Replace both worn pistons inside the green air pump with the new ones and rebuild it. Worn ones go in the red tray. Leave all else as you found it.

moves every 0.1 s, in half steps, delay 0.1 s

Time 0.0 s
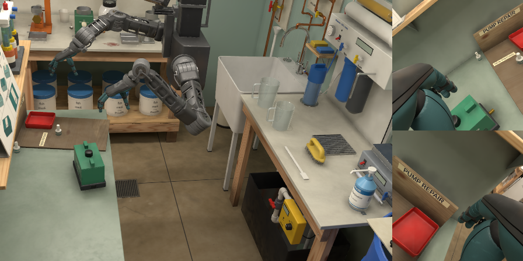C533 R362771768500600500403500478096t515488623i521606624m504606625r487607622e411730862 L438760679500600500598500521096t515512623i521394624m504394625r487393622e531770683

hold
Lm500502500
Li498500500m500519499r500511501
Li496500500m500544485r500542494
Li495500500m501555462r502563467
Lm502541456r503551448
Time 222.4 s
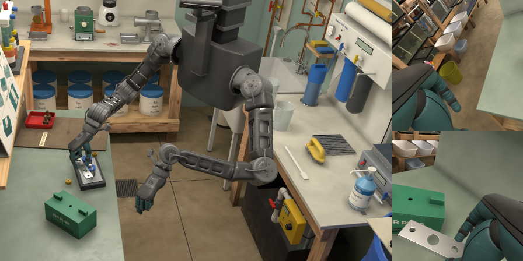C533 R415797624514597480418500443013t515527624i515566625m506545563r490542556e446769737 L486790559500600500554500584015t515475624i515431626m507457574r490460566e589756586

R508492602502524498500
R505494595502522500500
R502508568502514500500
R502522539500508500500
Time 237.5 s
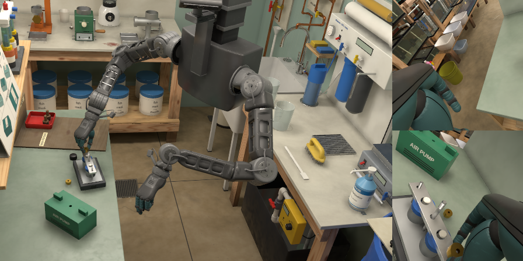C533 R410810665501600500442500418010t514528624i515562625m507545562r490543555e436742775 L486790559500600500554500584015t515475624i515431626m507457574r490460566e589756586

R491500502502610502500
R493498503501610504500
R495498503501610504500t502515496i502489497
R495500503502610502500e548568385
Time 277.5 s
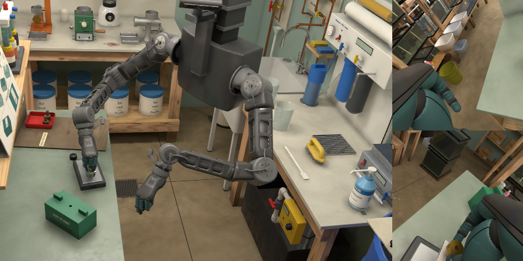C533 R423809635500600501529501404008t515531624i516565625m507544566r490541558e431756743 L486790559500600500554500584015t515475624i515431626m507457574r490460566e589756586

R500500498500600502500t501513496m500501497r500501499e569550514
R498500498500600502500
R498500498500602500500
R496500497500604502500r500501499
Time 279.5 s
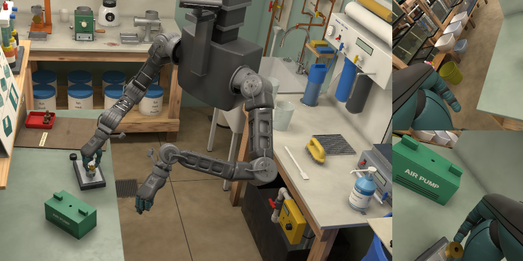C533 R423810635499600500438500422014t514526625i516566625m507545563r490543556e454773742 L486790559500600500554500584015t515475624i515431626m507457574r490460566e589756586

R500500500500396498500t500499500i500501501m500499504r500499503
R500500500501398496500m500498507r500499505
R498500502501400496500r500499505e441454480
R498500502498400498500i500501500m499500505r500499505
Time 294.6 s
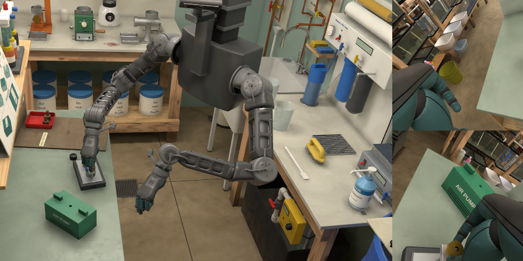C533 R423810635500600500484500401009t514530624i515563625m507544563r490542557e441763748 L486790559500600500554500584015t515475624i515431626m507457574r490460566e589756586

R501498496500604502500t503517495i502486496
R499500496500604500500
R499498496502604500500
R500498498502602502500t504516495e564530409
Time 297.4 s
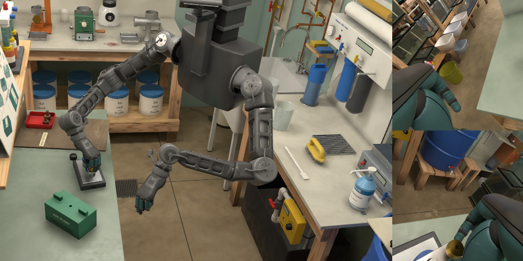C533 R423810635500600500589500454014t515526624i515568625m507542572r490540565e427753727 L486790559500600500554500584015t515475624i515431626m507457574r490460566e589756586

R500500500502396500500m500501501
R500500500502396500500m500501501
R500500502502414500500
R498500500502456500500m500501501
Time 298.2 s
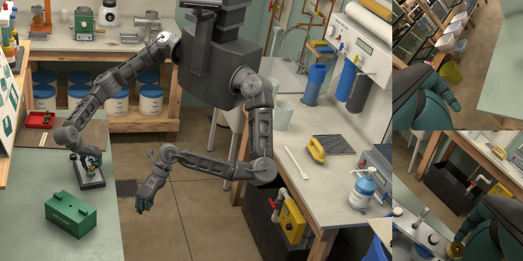C533 R423810635500600500588500547015t515526624i515568625m506543574r490540566e427747703 L486790559500600500554500584015t515475624i515431626m507457574r490460566e589756586

hold
R502502500
R502504500
hold
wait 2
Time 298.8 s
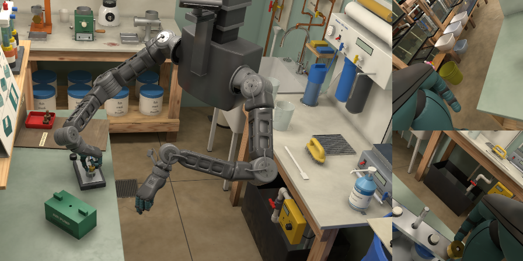C533 R423810635500600500588500547015t515526624i515568625m506543574r490540566e427747703 L486790559500600500554500584015t515475624i515431626m507457574r490460566e589756586

R500498500t501504500i500496500
R500498500500502500500
R500498500500504500500t501504500i500496500
R500498500500512500500t500499500i500499500
R500498498500546502500t500505499i500495499m500500499r500500499
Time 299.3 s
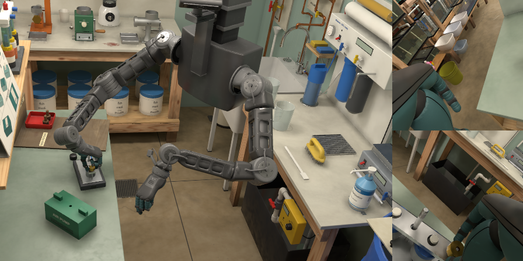C533 R423810635500600500589500545011t515528624i515566626m506544574r490540566e427747703 L486790559500600500554500584015t515475624i515431626m507457574r490460566e589756586

R500500498500582502500t501509497i501491497m500500497r500500497
R500502502498600500500t501510498i501490497
R500500502498604500500t502510497i502489497m500500497r500500497
R500500500500604500500t503512497i502488497m500500497r500500497e504518599
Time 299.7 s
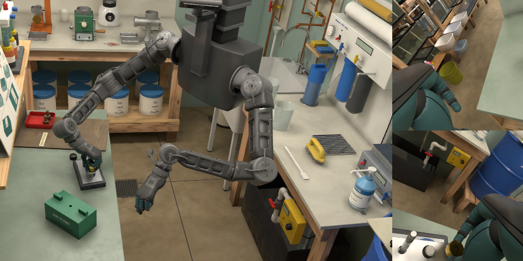C533 R423810635500600500599500487009t514530624i515564625m506544571r490540563e427751715 L486790559500600500554500584015t515475624i515431626m507457574r490460566e589756586

R498500500500604500500t503513496i502487496m500500497
R500500500498604502500t503515495i501486495m500500497r500500497
R500500500498602502500t503514496m500500497
R500498500498600502500m500500497r500501497e526514573
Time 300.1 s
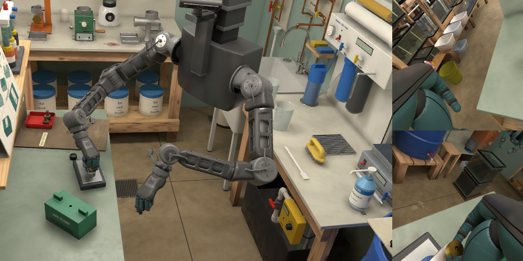C533 R423810635500600501562501421008t514530624i515563625m506544568r490540560e428755735 L486790559500600500554500584015t515475624i515431626m507457574r490460566e590756586

R500498498498600502500m500500497e548534555
R502498498498600502500
R502498498498598500500t502515496m500501498r499501498e566550518
R500498498500600500500
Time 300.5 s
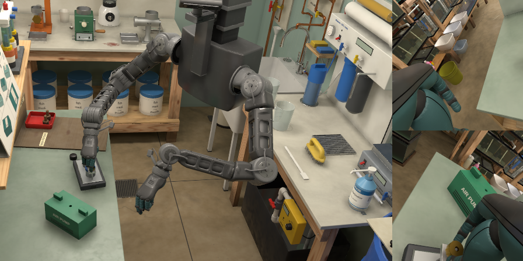C533 R423810635500600500493500400008t514530624i515563625m507544564r490541557e437761747 L486790559500600500554500584015t515475624i515431626m507457574r490460566e589756586

R500498498500604502500
R500498498500604502500
R500498498500604502500
R500498498500604502500
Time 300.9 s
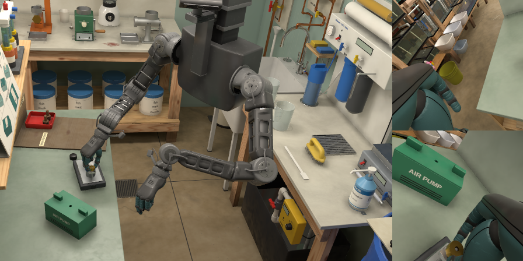C533 R423810635501600500426500432009t514530624i515563625m507545563r489542556e454773743 L486790559500600500554500584015t515475624i515431626m507457574r490460566e589756586

R500498498502602502500e561526411
R500496498502570500500t504515495m500500499r500501500
R500496498502530500500e504502470
hold
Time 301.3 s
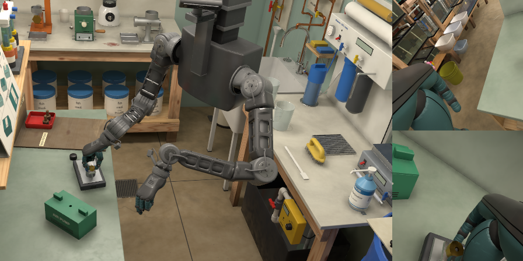C533 R423810635500600499401500485008t513530624i515563625m507545563r489543556e468779728 L486790559500600500554500584015t515475624i515431626m507457574r490460566e589756586

hold
R500498498500498500500t504513496i502488496
R500498498500488500500t502505499i501495499
R500498498500454500500t500499500i500501500
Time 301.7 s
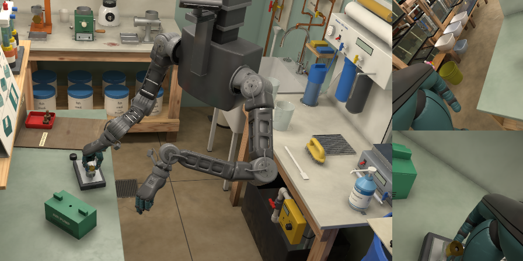C533 R423810635500600500401500485009t514530624i515563625m507545562r489543556e467779727 L486790559500600500554500584015t515475624i515431626m507457574r490460566e589756586

R500498498500418500500t500498500i500502500
R500498500500400500500
R500500502500396498500e415450574
R498500502500396498500i500499500
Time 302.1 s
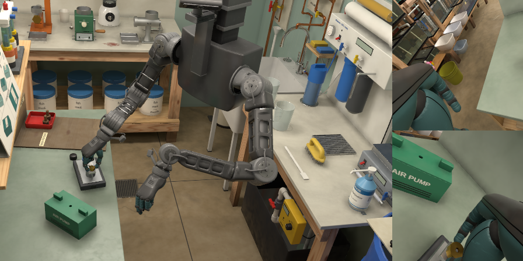C533 R423810634499600500427500432013t515527624i515566625m507545562r489543556e458775739 L486790559500600500554500584015t515475624i515431626m507457574r490460566e589756586

R498500502500396498500
R500502500500400498500
R498502502500404498500
R496500501500406498500
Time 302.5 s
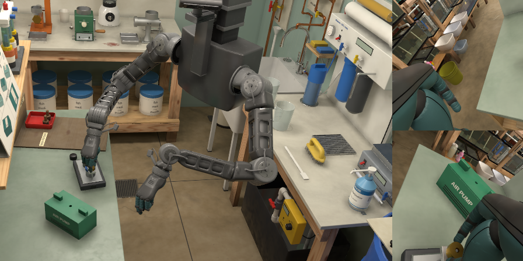C533 R423810634499600501493501400013t515527624i515565625m507545562r489543556e439762748 L486790559500600500554500584015t515475624i515431626m507457574r490460566e590756586

R496500501501406496500e461474459
R498502500501402496500
R502502500501398496500
R502500500500396498500
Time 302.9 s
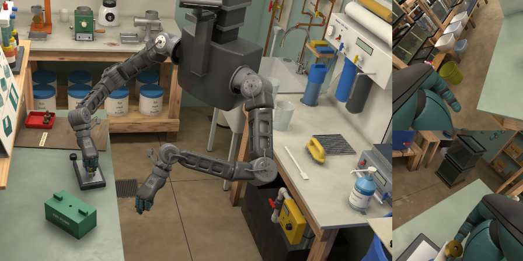C533 R423810634500600500560501420013t514528624i515566625m507545562r489543556e430755740 L486790559500600500554500584015t515475624i515431626m507457574r490460566e589756586

R500500500500396498500
R500500500500396500500
R500500500500396500500
R500500502500396500500
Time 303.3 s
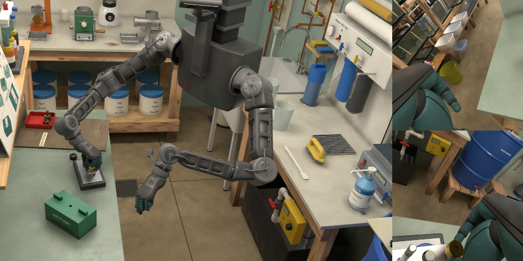C533 R423810635500600500599500485012t514528624i515566625m507545562r489543556e426752721 L486790559500600499554500584015t515475624i515431626m507457574r490460566e589756586

R498500502502396500500
R498498502502424500500
R498498500502466500500
R498500502500492500500
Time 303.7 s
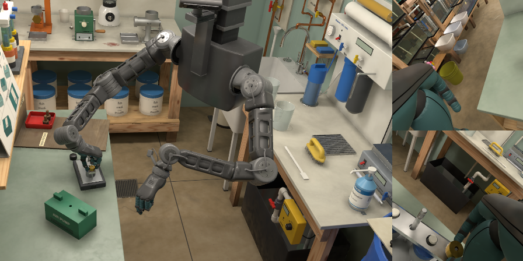C533 R423810635500600500589500546013t514528624i515566625m507545562r489543556e427747704 L486790559500600499554500584015t515475624i515431626m507457574r490460566e589756586

Ri501498499
Rt501500501i501500500m500499503r500499502
Rt501503500i500501500m500499512r501497510
R500502500500502500500t501504500i500502500
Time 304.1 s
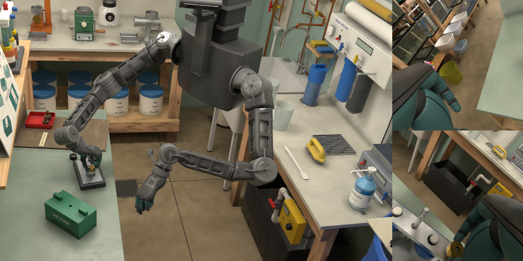C533 R423810635500600500588500547013t514528624i516566625m507544563r489543556e427747703 L486790559500600500554500584015t515475624i515431626m507457574r490460566e589756586

R500502500500504500500t500501500i499500500
R502500500500506500500t501506499i501493499m500500501r500500501
R502500500500530500500t501508498i501490498m500500497r500500497
R500502500500568500500t501507498i501493498
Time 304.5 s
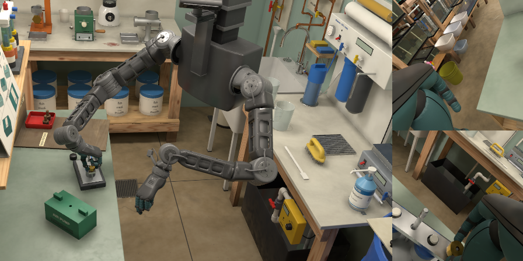C533 R423810635500600500589500545011t515530624i515567625m507543574r490540565e427747703 L486790559500600500554500584015t515475624i515431626m507457574r490460566e589756586

R500502500500594502500t500507498i500494499m500500497r500500497
R500500500500604502500t501508498i500494499m500500497r500500497e497524593
R500500500500604500500t503509498i501492498m500500497
R500500500498604500500t504511497i501490497m500500497r500500497
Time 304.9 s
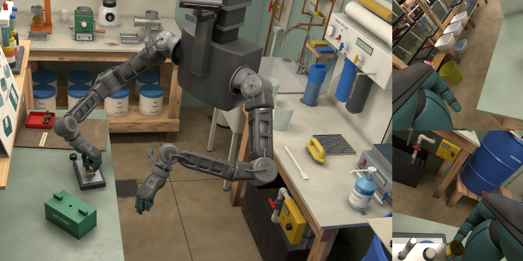C533 R423810635499600501597501475008t513531624i516565625m507544569r490540561e426752718 L486790559500600500554500584015t515475624i515431626m507457574r490460566e589756586

R500500498498604502500t504512497i501489497m500500497r500501497
R500500500498604502500t505514496i501488497m500500497
R500500498498602500500t505513496i501490497m500500497r500501498
R500498498498600500500t505507498i500495498m500500497r500501498e538524561
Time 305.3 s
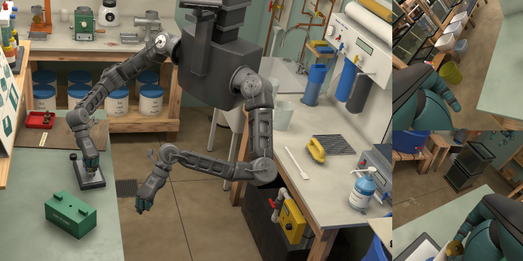C533 R423810635499600501553501415008t513531624i516564625m507544566r490541557e429755738 L486790559500600500554500584015t515475624i515431626m507457574r490460566e589756586

R500498498498600500500t506510497i501492498m500501498e555540542
R502498498498600500500t507512497i501490498r499501499
R504498499498588500500t507515496i501488497r499501500
R507500497500562500500t508516495i501487496
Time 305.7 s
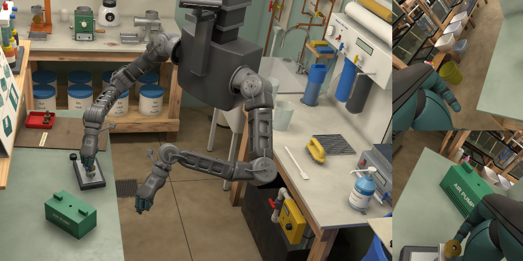C533 R422810635500600500483500401007t511532623i516563625m507544563r490542556e439762748 L485790559500600500554500584015t515475624i515431626m507457574r490460566e589756586

R507500497500542500500t510516495r500501500
R507500497500536500500t512515495i502488496
R500500498500488500500
R505500497
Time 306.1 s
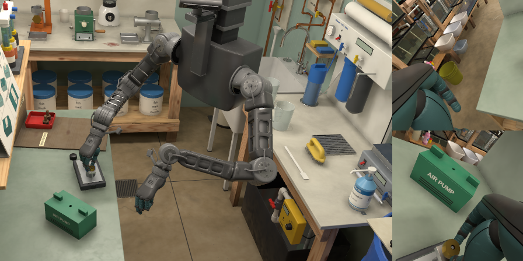C533 R422810635499600499455499411006t510533623i515563624m507544563r489543556e447768747 L485790559500600500554500584015t515475624i515431626m507457574r490460566e589756586

hold
Rt506515495
hold
R502500498500500500500
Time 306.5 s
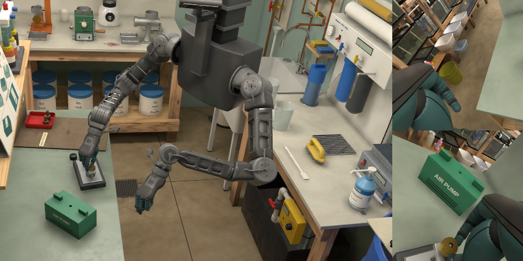C533 R421810636499600499465499406004t515534623i516561624m507544563r489543556e444766749 L485790559500600500554500584015t515475624i515431626m507457574r490460566e589756586

hold
Ri501490497
Rt505514496
R500500498500500500500
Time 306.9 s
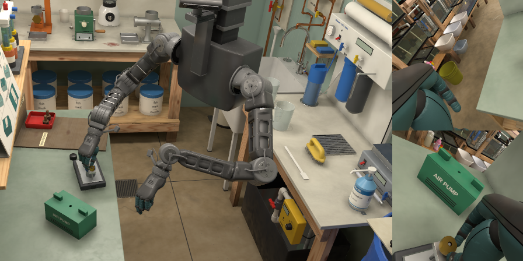C533 R420810636498600499465498406002t516535623i516560624m507544563r489543556e444765749 L486790559500600500554500584015t515475624i515431626m507457574r490460566e589756586

Rt505515495
Ri501490497
hold
Rt503513496
R507500495t502507498i501495498 L487502501
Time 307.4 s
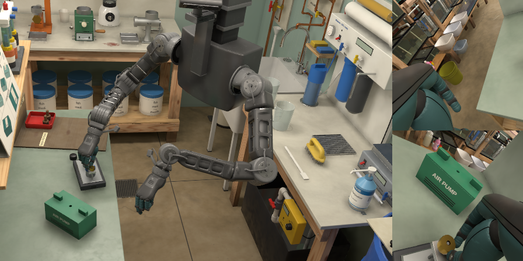C533 R420810636497600499464498407000t517537623i516558624m507544563r489543556e444765749 L486790559500600500554500584015t515475624i515431626m507457574r490460566e589756586

R514502491501498496500t500501500i500499500 L462508506503500505500
R517502489501496494500t501498500i500502500 L434512511505500507500
Rt502497500i500504500 L415516515506500509500
R512492492t503493500i500506500m500500502r500499502 L407518517508500512500
